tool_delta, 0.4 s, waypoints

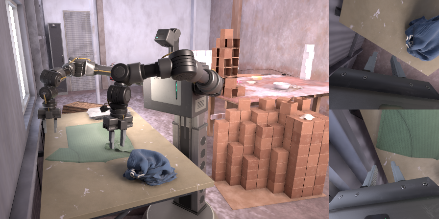R -617 486 1304, -6 100 -5, 95 7 31, 39. L -194 422 969, -9 100 -3, 75 9 66, 38. Base. Camera 1467, 0 27 96, 100 0 0

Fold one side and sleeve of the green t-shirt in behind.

R492563515490504479500 L519559521487496513500 B498500501
